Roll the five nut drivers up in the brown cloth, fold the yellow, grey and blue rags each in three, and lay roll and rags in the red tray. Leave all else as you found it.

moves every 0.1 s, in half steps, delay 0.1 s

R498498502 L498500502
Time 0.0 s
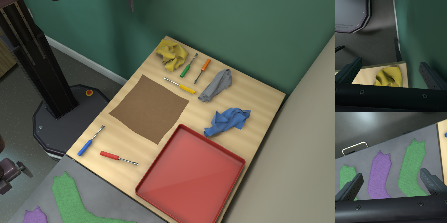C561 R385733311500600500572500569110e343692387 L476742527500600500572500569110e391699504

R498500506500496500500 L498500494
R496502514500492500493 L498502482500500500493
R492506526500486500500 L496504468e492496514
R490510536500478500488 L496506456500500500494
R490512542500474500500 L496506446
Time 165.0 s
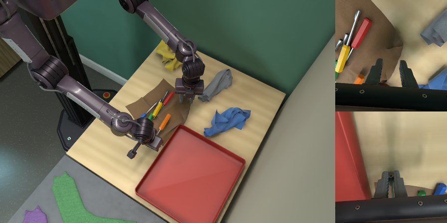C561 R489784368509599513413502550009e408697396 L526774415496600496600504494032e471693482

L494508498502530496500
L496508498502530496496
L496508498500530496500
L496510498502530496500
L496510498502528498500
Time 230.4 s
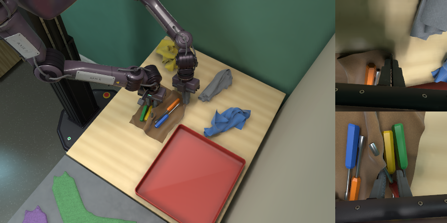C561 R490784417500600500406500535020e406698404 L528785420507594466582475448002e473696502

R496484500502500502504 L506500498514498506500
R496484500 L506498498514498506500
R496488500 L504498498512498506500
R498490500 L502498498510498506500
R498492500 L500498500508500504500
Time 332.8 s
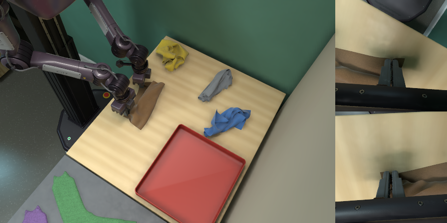C561 R462788408505600497549500587004e377701417 L477788444500600500518500598002e422698503

hold
hold
hold
hold
hold
hold
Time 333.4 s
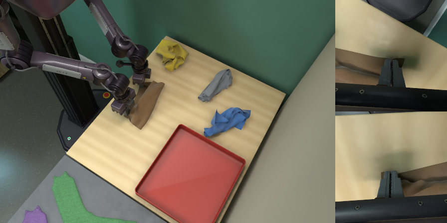C561 R462788408505600497549500587002e376701417 L477788444500600500518500598002e422698503

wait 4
L500506502e510502506
Le522506526
Le530508538
Le532506540
Le534504536
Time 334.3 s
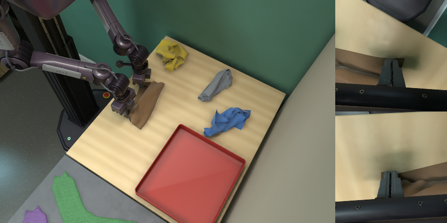C561 R462788408505600497549500587002e377701417 L477788444500600500518500598002e426699509

Le534502532
Le536502528
Le536500524
Le538500520
Le540500516
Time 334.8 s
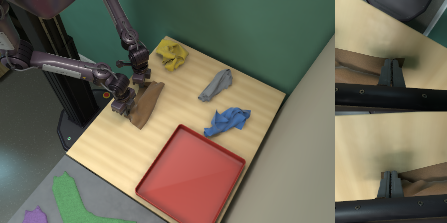C561 R462788408505600497549500587002e377701417 L477788444500600500518500598002e436700517

Le544500514
Le546498510
Le548498508
Re496502488 L498506504
Re492502470
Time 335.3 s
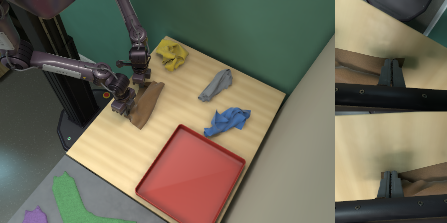C561 R462788408505600497549500587002e377701417 L477788444500600500518500598002e447700521

Re494500462
Re496500460
Re498500460
Re502500462
Re506498462
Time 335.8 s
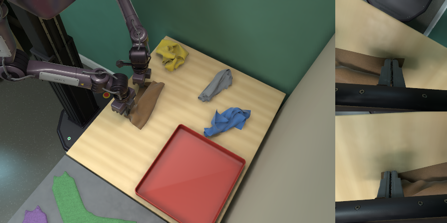C561 R462788408505600497549500587002e375701406 L477788444500600500518500598002e448699522

Re508498460
Re512496460
Re514496460
Re518494460
Re522492458
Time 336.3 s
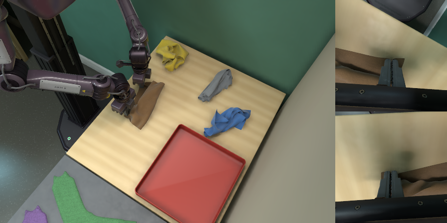C561 R462788408505600497549500587002e377700395 L477788444500600500518500598002e448699522

Re526490456
Re528488456
Re532486456
Re534484456
Re536482458
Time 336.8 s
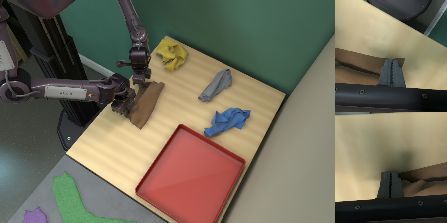C561 R462788408505600497549500587002e384697384 L477788444500600500518500598002e448699522

Re540480458
Re542478458
Re544474462 Le508500498
Re546472464
Re548470466
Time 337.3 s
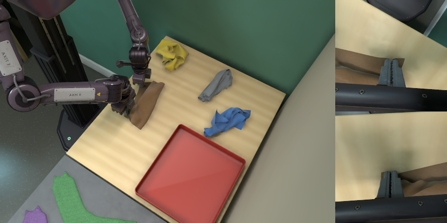C561 R462788408505600497549500587002e395692372 L477788444500600500518500598002e449699522

Re550468470
R496506502e552466474
R496504502e544470480 L498504504500502502500
R496500502504500500500e520482486 L500500504498504502500
R494494502508500500500 L500492502496506502500
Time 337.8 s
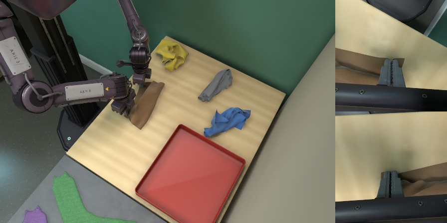C561 R462788408505600497549500587002e407683365 L477788444499600499518501598002e448700522

R494484502510500500500 L502484500494510504500
R494478502512500498500 L502478500492514506500
R496478502512500498500 L504476498490514506500
R498478500512502498500 L508476496490514506500
R500476500512502500500 L508478496492514506500
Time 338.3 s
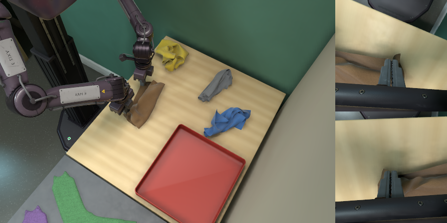C561 R461783408506600508549490586002e404681360 L478783444495600492529509595002e445700523

R500478498510502502500 L510478496496512508500
R504478498508502504500 L512480494498510508500
R506480496508504504500 L514480492500510508500
R508480494508504504500 L516480492500510508500
R508482494508502504500 L516482492500510508500
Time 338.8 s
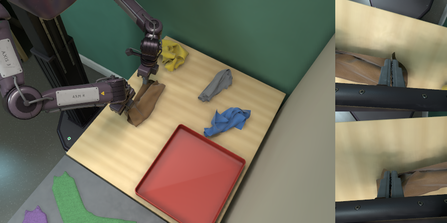C561 R463777407504599516552484584002e403679358 L482777442486599490538515591002e441701515

R510484494508502504500 L516486492498510506500e510502454
R510486494508502506500 L514488492500510506500e516500454
R510488494508500508500 L516488492502508508500e520500444
R512490492506500508500 L518490490504506510500e525498438
R514492492506500508500 L518490490504506510500e527494438
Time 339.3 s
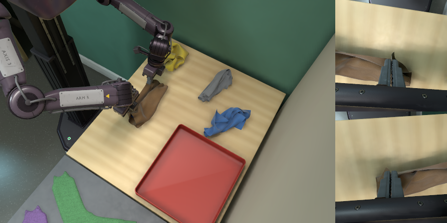C561 R466774405499597524554481582002e405677357 L487774439478597491544518588002e443702501

R514492492506500508500 L516490488504508510500
R514492490506500508500 L514492490502508508500
R512494492506500506500 L514494492502506506500
R508496496504502504500 L510496494502504506500
R504498498502500504500 L506496496
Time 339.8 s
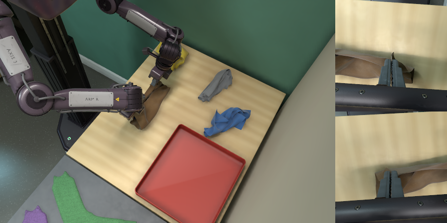C561 R470772403492595530556480580002e412676359 L491772436470595495548520585002e449700487

R502498498
L498498502500500500500
hold
hold
hold
hold
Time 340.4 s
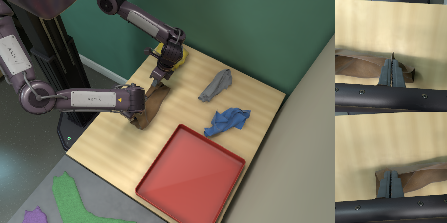C561 R471772402491595530556480580002e413676360 L492772436469595496548520585002e450699485

L502498502
L502498504
hold
R498498502
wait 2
R500500500 L502498500e502500500
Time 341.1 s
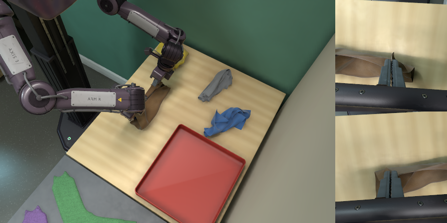C561 R471772403491595530556480580002e413676360 L492772436469595496548520585002e451699485

R504500496 L504498498e502500502
R510498494500502500500 L508500494500500498500e508500504
R514500492 L512500492498500496500
R516502490 L516500490
R516502488 L518502490498500498500
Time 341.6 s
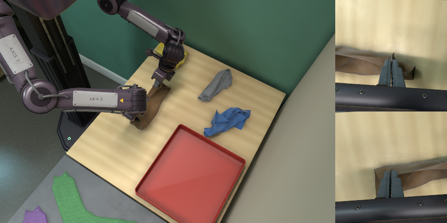C561 R473772401491595530557480580002e415675361 L494772435470595496549520585002e451699486

R516502490 L516504490498500498500
R516502490 L514504490498500496500
R516504490500502498500 L514504490496500496500
R514506490 L514504492
R514508490 L514508492498500498500
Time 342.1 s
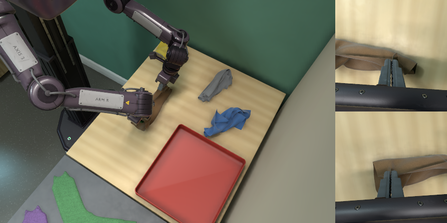C561 R478774398491595531557480580002e419675363 L499774431472596494549520585002e457699488

R516510490 L514510490498500496500
R514512490 L514512492498500496500
R512512492 L510512494498500496500
R510512494 L508512496
R508512494 L506512496
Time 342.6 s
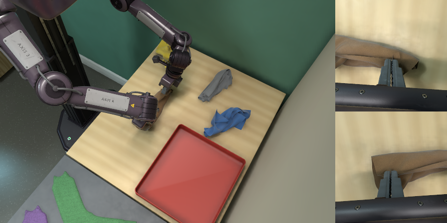C561 R482777395492595531557479579002e424674367 L503777429474596492550520585002e462698490

R504512496 L506512498
R502508498 L504508500
R500504500 L500504500
hold
hold
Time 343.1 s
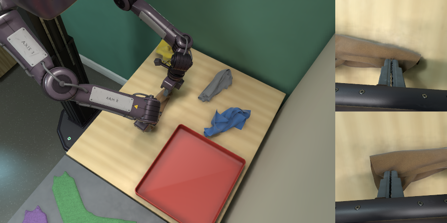C561 R484780394492595531557479579002e427674370 L505780428475596492550520585002e465697490

hold
hold
R494492502 L494494504
R492486504498498498500 L492488506
R486478508496498496500 L488482508498500498500
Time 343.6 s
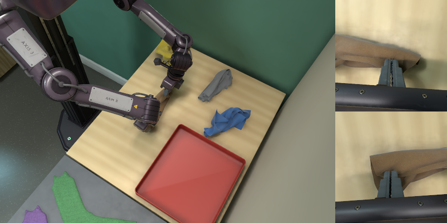C561 R484779394492595530557480580002e426674369 L504779428475596492550520584002e464698490

R482474512496500496500 L484476510
R478474514496500494500 L480476512498500498500
R476478514496500494500e472496474 L478478514498500498500
R476484516496500494500 L476484516496500496500
R476490516496500492500 L476490516496500494500
